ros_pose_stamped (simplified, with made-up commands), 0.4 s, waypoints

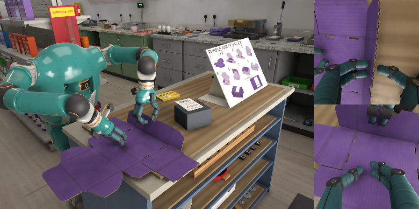R 650 -113 37, -8 58 -81, 97 24 7, 15, tips 0 -17 145, 12 16 147, -12 16 147. L 651 24 54, 0 -12 -99, 1 99 -12, 18, tips 0 30 130, 12 -5 130, -12 -5 130. Base. Camera 1320 -520 513, -67 62 -41, 69 72 -5
right_pose: {position: {x: 0.6497, y: -0.1130, z: 0.0367}, orientation: {x: -0.579, y: -0.756, z: -0.215, w: 0.217}}
right_gripper: {position: 0.0153}
right_thumb: {thumb_x: 0.0000, thumb_y: -0.0166, thumb_z: 0.1453}
right_index: {index_x: 0.0115, index_y: 0.0156, index_z: 0.1468}
right_middle: {middle_x: -0.0115, middle_y: 0.0161, middle_z: 0.1468}
left_pose: {position: {x: 0.6513, y: 0.0239, z: 0.0537}, orientation: {x: 0.007, y: 0.998, z: -0.061, w: 0.002}}
left_gripper: {position: 0.0179}
left_thumb: {thumb_x: 0.0000, thumb_y: 0.0304, thumb_z: 0.1301}
left_index: {index_x: 0.0115, index_y: -0.0046, index_z: 0.1303}
left_middle: {middle_x: -0.0115, middle_y: -0.0047, middle_z: 0.1301}
base: {forward: 0.0000, left: 0.0000, turn_left: 0.000}

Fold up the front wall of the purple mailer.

right_pose: {position: {x: 0.6505, y: -0.1120, z: 0.0234}, orientation: {x: -0.581, y: -0.755, z: -0.207, w: 0.221}}
right_gripper: {position: 0.0265}
right_thumb: {thumb_x: 0.0000, thumb_y: -0.0165, thumb_z: 0.1454}
right_index: {index_x: 0.0115, index_y: 0.0154, index_z: 0.1461}
right_middle: {middle_x: -0.0115, middle_y: 0.0381, middle_z: 0.1518}
left_pose: {position: {x: 0.6528, y: 0.0237, z: 0.0524}, orientation: {x: 0.007, y: 0.998, z: -0.061, w: 0.001}}
left_gripper: {position: 0.0143}
left_thumb: {thumb_x: 0.0000, thumb_y: 0.0308, thumb_z: 0.1289}
left_index: {index_x: 0.0115, index_y: -0.0045, index_z: 0.1305}
left_middle: {middle_x: -0.0115, middle_y: -0.0038, middle_z: 0.1313}
base: {forward: 0.0000, left: -0.0001, turn_left: 0.000}
